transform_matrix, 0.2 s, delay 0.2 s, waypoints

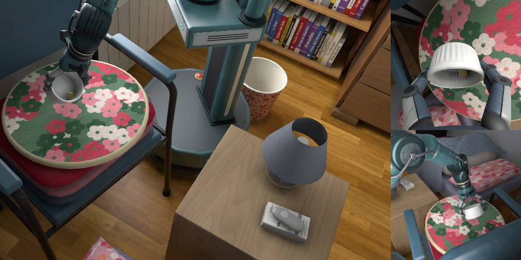R 520 284 752, 38 -12 -92, -87 -37 -32, 79, tips 0 -49 123, 10 44 123, -10 46 123. Camera 474 1007 1468, -28 -56 -78, -95 28 14
matrix: 0.304 -0.872 0.383 0.520 -0.920 -0.373 -0.118 0.284 0.246 -0.317 -0.916 0.752; gripper: 0.079; thumb: 0.000 -0.049 0.123; index: 0.010 0.044 0.123; middle: -0.010 0.046 0.123

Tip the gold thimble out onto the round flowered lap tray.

matrix: 0.352 -0.817 0.457 0.534 -0.856 -0.478 -0.194 0.278 0.377 -0.323 -0.868 0.752; gripper: 0.064; thumb: 0.000 -0.011 0.118; index: 0.010 0.013 0.119; middle: -0.010 0.014 0.119
